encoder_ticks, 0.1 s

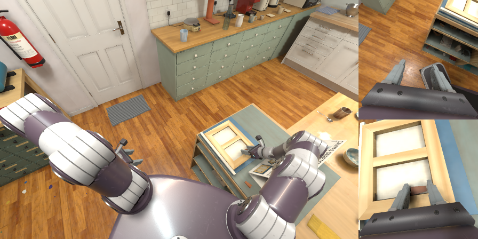R joints 33 78 16 71 79 35 28, 503 -325 45, 40 40 -82, 71 -71 0, 45. L joints 71 20 47 125 98 35 -23, 235 306 212, 50 -28 -82, -50 -87 -1, 66. Torso joints 886. Base. Camera 13 17 933, 57 14 -81, 23 -97 0
2421,2930,2226,2857,2949,2441,2365,45,2857,2278,2585,3472,3160,2444,1790,66,886,0,0,2048

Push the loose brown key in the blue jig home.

2420,2906,2231,2876,2951,2441,2363,45,2857,2279,2585,3471,3160,2444,1790,66,886,0,0,2048
